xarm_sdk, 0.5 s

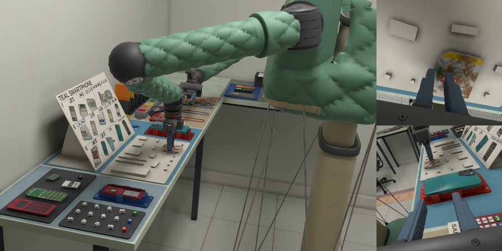R 544 -303 119, 0 94 -33, 100 1 0, 40. L 511 74 38, 1 -1 -100, 0 -100 1, 16. Base. Camera 93 1714 723, 20 -92 -33, -97 -23 7
right.set_servo_cartesian([544.3, -302.6, 118.7, 179.4, -70.5, 90.9])
right.set_gripper_position(309)
left.set_servo_cartesian([511.1, 73.6, 37.6, 179.5, -0.8, 0.3])
left.set_gripper_position(122)
base.move(0.0, 0.0, 0.0)

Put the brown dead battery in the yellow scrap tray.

right.set_servo_cartesian([544.4, -302.5, 118.8, 179.3, -70.5, 91.0])
left.set_servo_cartesian([511.4, 73.9, 27.6, 179.5, -0.8, 0.3])
